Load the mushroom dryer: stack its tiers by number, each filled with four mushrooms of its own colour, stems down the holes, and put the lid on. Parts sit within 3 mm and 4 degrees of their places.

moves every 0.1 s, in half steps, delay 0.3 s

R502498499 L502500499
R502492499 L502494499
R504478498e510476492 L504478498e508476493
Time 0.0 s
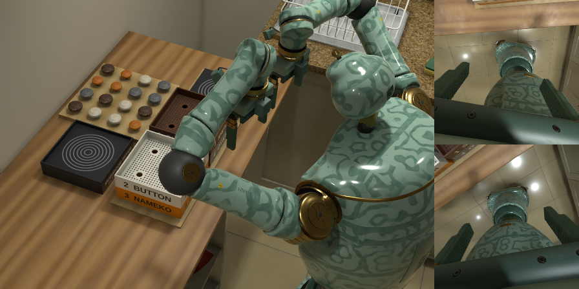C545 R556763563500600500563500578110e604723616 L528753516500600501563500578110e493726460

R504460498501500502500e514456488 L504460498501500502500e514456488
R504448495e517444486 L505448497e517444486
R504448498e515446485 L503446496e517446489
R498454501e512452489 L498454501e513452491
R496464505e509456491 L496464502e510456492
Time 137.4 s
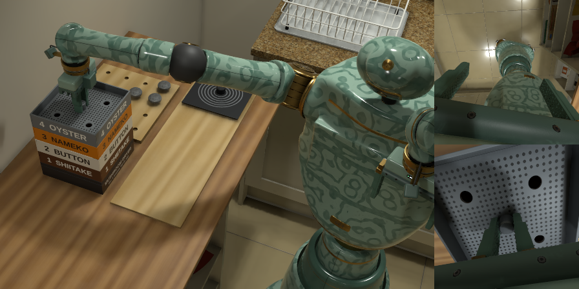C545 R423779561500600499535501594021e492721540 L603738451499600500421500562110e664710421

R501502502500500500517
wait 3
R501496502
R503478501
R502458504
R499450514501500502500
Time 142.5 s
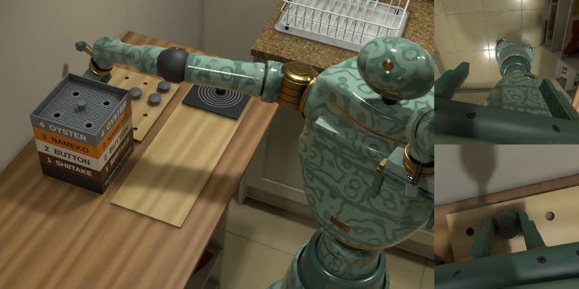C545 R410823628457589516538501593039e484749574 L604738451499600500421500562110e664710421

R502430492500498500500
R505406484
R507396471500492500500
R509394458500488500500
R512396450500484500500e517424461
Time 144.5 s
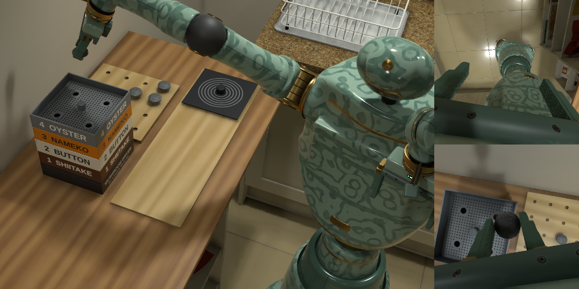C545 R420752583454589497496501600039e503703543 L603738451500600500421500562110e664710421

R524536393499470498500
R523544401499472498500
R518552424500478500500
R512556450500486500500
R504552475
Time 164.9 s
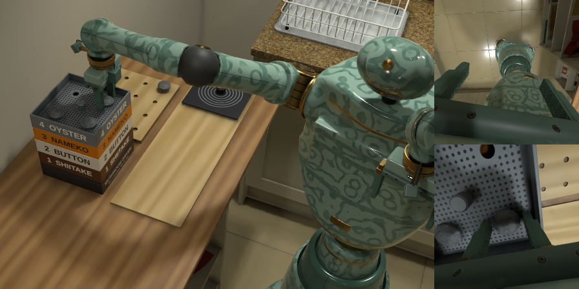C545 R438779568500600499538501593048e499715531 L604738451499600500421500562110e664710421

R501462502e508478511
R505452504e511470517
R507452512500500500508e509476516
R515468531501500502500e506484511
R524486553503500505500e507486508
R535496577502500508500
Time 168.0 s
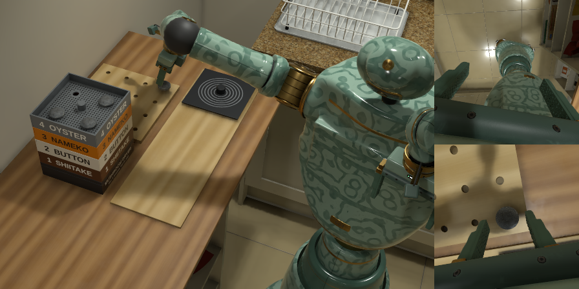C545 R471816641476597509537501593056e488726574 L604738451499600500421500562110e664710421

R500520500501500502500
hold
hold
R500498500500500500481
hold
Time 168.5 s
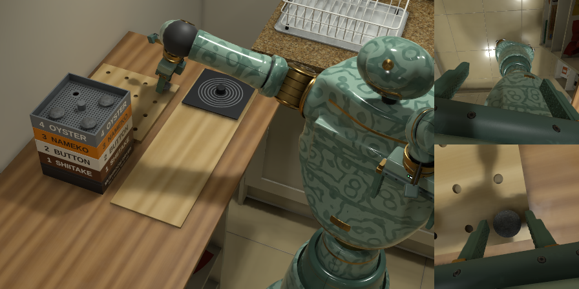C545 R471824641475597509537501593056e487730576 L604738451499600500421500562110e664710421

hold
hold
R500496500
R500480500
R499460498
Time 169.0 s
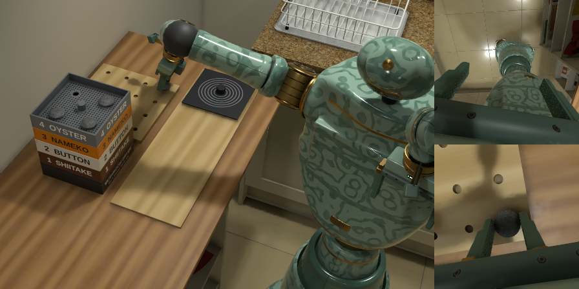C545 R470824641475597509537501593039e488730576 L604738451499600500421500562110e664710421

R491432491
R478414485
R461408474
R446412464
R437420455e513466454
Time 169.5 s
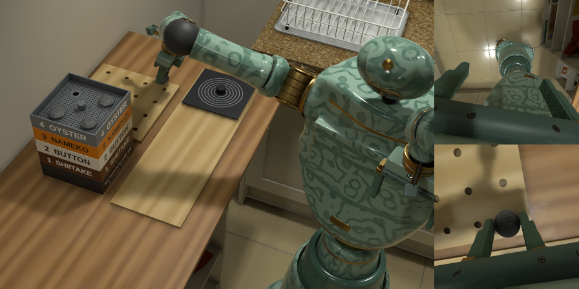C545 R469813639475596509537501593039e488726573 L604738451500600500421500562110e664710421

R432424451
R433426448
R431426444
R433428441
R434430438
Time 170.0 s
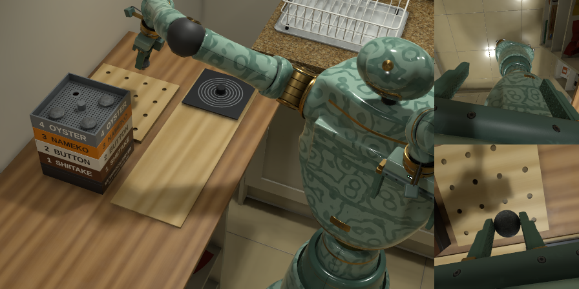C545 R454792629475597509537501593039e491717561 L604738451499600500421500562110e664710421

R438434433
R442436431
R443440426
R445442425e510486485
R453450427
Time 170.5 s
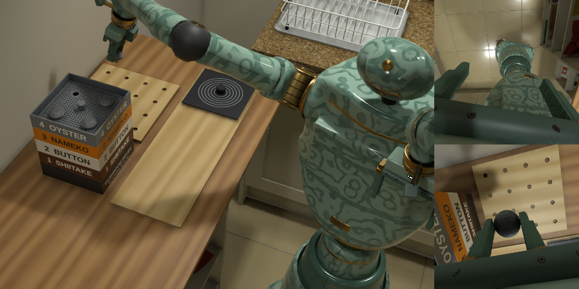C545 R437774612476597509537501593039e494713551 L604738451499600500421500562110e664710421

R461456433
R468476442
R472492449
R468508442
R467518431
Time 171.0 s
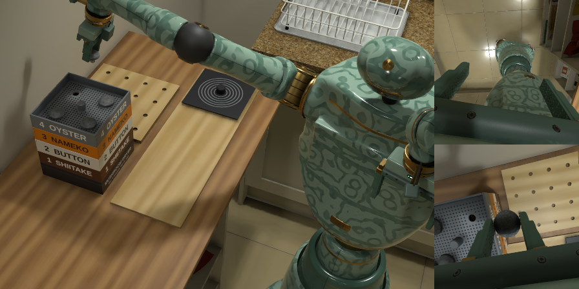C545 R424761594476597509537501593039e496711547 L604739451499600500421500562110e664710421

R471534438
R480546456
R490550478e491520487
R497542495
R500522500
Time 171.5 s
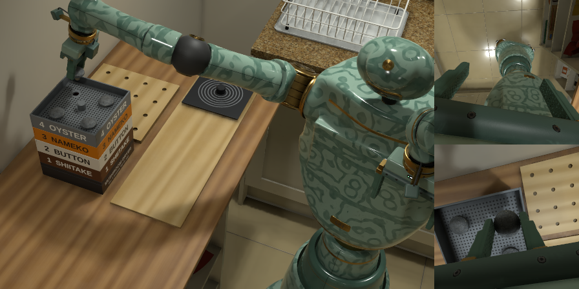C545 R417766578476597509537501593039e494716541 L604739450499600500421500562110e664710421

R501506502500500500500
hold
hold
R500502500
R499504498
R499510498
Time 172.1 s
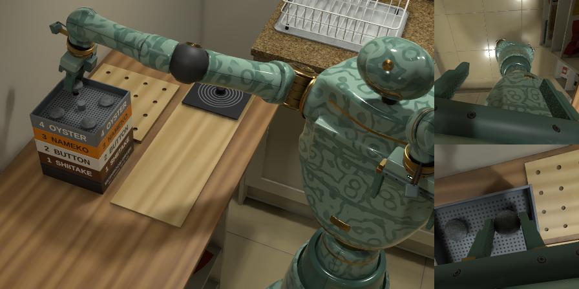C545 R416773577476597509537501593039e493720539 L604738451499600500421500562110e664710421

R500514500
R500520500
R500522500
R501516502
R501510502500500500509
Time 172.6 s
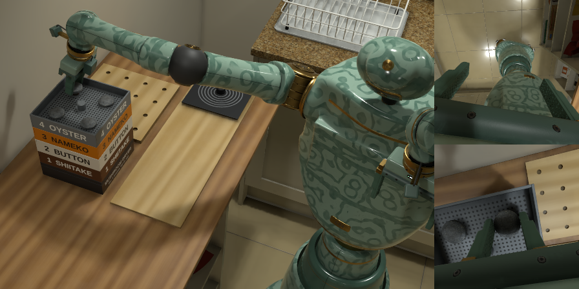C545 R416775577476597509537501593039e493721539 L604738451499600500421500562110e664710421

hold
hold
hold
R502494499
R502478499
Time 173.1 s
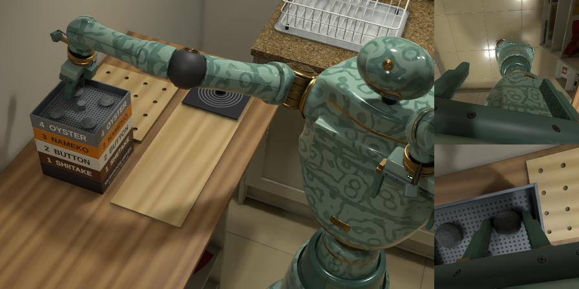C545 R415779577476597509537501593048e492723538 L604738451499600500421500562110e664710421

R504460503
R512450509
R525452516499500498504
R550468529498500496500
R574488544497500495500e526462488
R590500556496500493500e526466488
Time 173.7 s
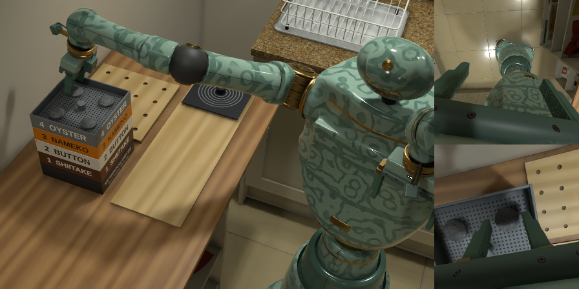C545 R416772577476597509537501593048e494719539 L604738451500600500421500562110e664710421

R598508558498500492500e521470493
R600520562498500492500e518478495
R599530560498500492500e510484501
R596540559498500492500
R593546556498500492500
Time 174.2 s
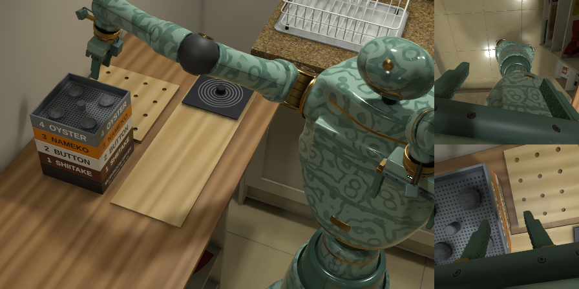C545 R435769588480598506537501593052e499711536 L604738451500600500421500562110e664710421

R594554556498500492500
R593554556498500492500
R593554556498500492500
R592552555498500492500
R592552555498500492500e483508548
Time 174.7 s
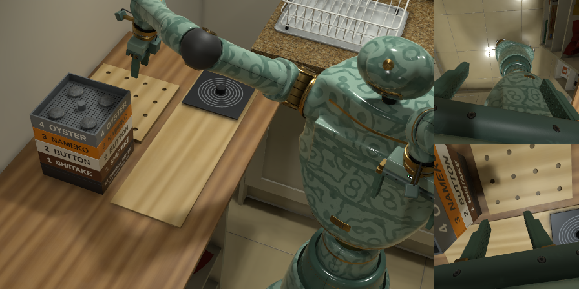C545 R460779603486599504537502593052e500709538 L604739451500600500421500562110e664710421

R592552555498500492500
R592552555498500492500
R593552556499500494500
R590552556499500494500
R592552555498500492500
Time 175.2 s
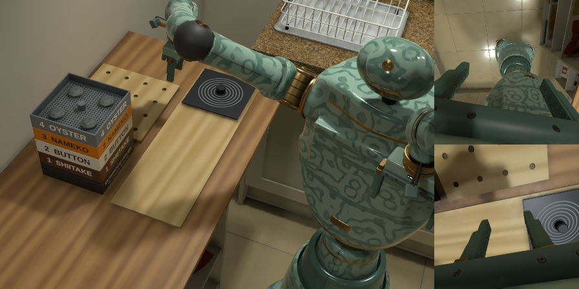C545 R483793617492600501536502593052e495711550 L604739451499600500421499562110e664710421

R589550554498500492500
R584546550499500494500
R564536538500500496500
R544524526
R523512513501500497500
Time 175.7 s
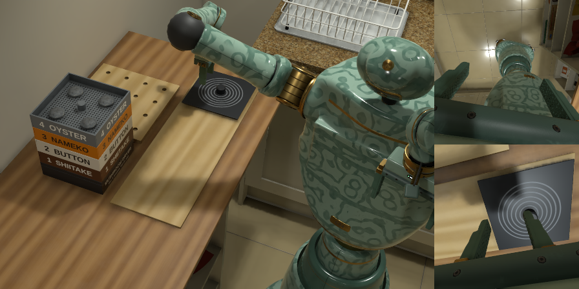C545 R507807632498600499536502593052e491719570 L604738451499600500421499562110e664710421

hold
hold
hold
hold
R498514501
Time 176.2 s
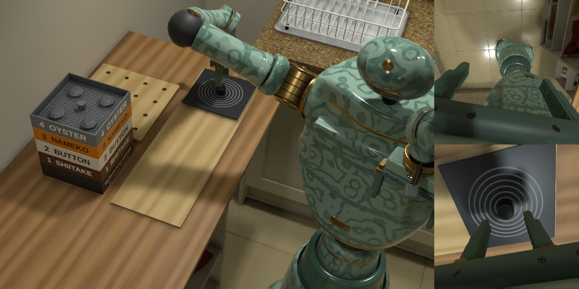C545 R517813638500600499536501593052e490725580 L604738451499600500421500562110e664710421

R498528501
R498540501
R500544500501498502500
R499542498
R499534498
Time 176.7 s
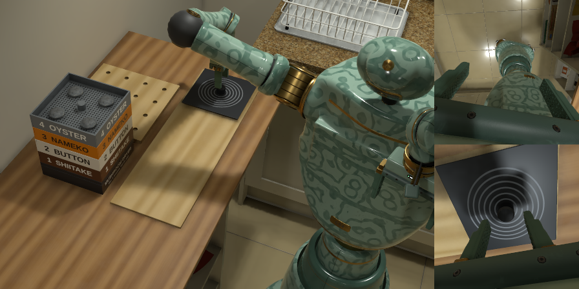C545 R517816638500600499536501593052e490726581 L604738451499600500421500562110e664710421

R498518501
hold
hold
R502498499500500500468
hold
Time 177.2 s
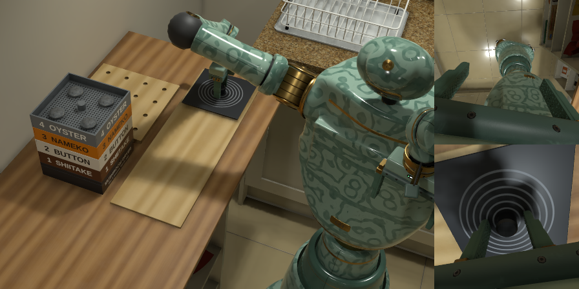C545 R516825638500600499536501593052e490729585 L604738451499600500421500562110e664710421

hold
hold
R500496500
R500480500
R495458496
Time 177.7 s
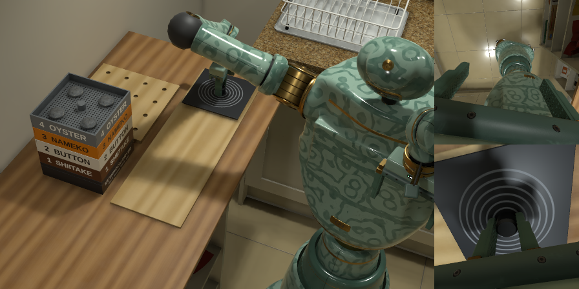C545 R517825638500600499536501593029e490729585 L604738451499600500421500562110e664710421

R480438484
R462426468
R445422455
R433424445
R430424443
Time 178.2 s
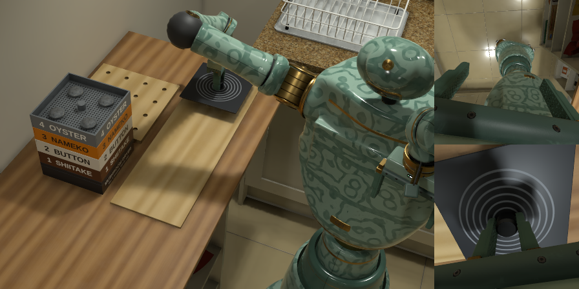C545 R514816635500600500536501593029e490726580 L604738451499600500421500562110e664710421

R427424442
R427424442
R427424442
R428424444e534464441
R427424442
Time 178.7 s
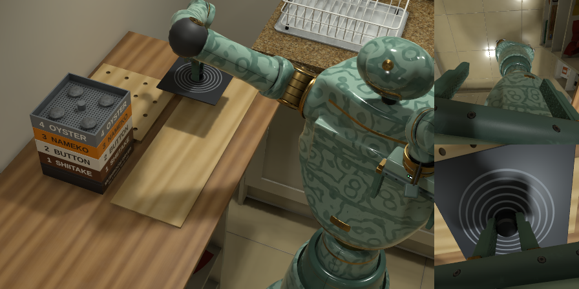C545 R496796621500600500536500593029e492715557 L604738451500600500421500562110e664710421

R429426441
R429428441
R426434440
R422440438
R420454437
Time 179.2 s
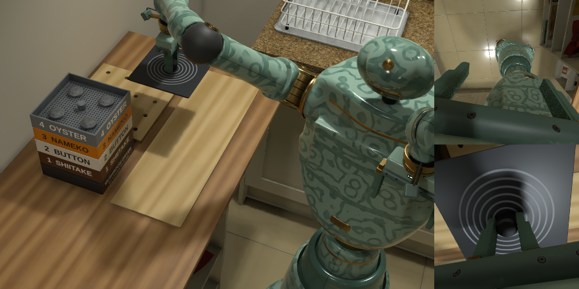C545 R478777606500600500536500593029e501707540 L604738451500600500421500562110e664710421

R415468433
R411480430e497504499
R408488427e491508505
R407492426e483514511
R407494426e476522518
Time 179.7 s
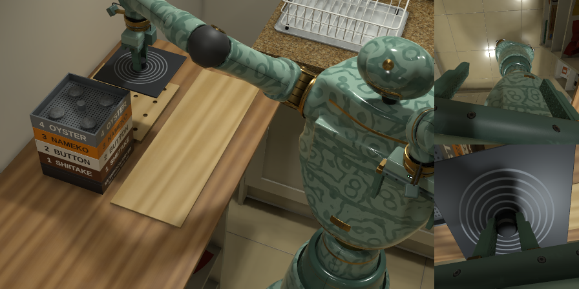C545 R457765589501600500536500593029e504705535 L604738451499600500421500562110e664710421

R408496427e471530525
R411498430e466534534
R423504439e466538537
R443512454e470536532
R468526474
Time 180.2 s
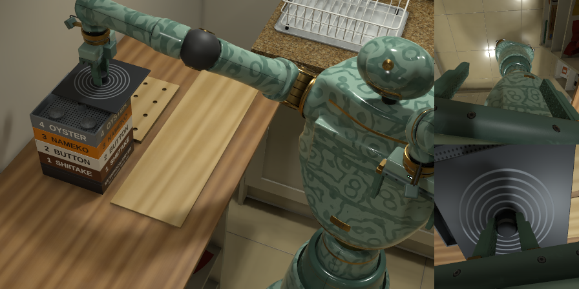C545 R434763570501600500535500594029e500709538 L604739451499600500421499562110e664710421

R484530488
R495522498
hold
R501500502
hold
